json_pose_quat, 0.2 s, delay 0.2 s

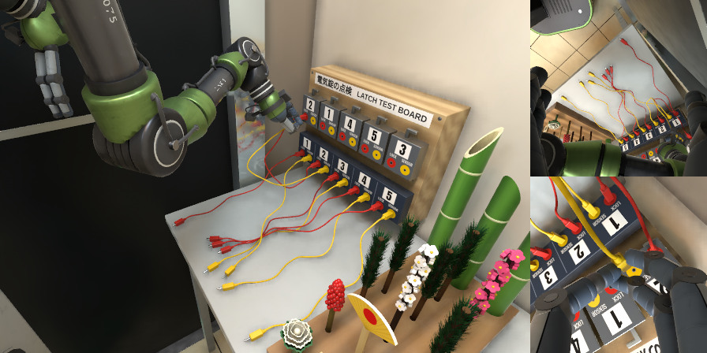R 483 -529 1026, 47 -59 -66, 87 16 47, 0, tips 0 -6 143, 12 14 147, -12 -3 144. L 309 -91 1183, 8 -21 -97, 96 -26 14, 126, tips 0 75 145, 12 -74 147, -12 -74 147. Base. Camera -282 -404 1370, 83 -4 -56, -5 -100 0
{"right": {"position": [0.483, -0.529, 1.026], "rotation": [0.408, 0.645, 0.644, -0.046], "gripper": 0.000, "thumb": [0.000, -0.006, 0.143], "index": [0.012, 0.014, 0.147], "middle": [-0.012, -0.003, 0.144]}, "left": {"position": [0.309, -0.091, 1.183], "rotation": [0.110, 0.794, 0.597, -0.033], "gripper": 0.126, "thumb": [0.000, 0.075, 0.145], "index": [0.012, -0.074, 0.147], "middle": [-0.012, -0.074, 0.147]}, "base": [0.000, 0.000, 0.000]}

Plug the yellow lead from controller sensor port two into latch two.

{"right": {"position": [0.495, -0.554, 1.025], "rotation": [0.392, 0.635, 0.665, -0.031], "thumb": [0.000, 0.004, 0.138], "index": [0.012, -0.003, 0.140], "middle": [-0.012, -0.009, 0.141]}}
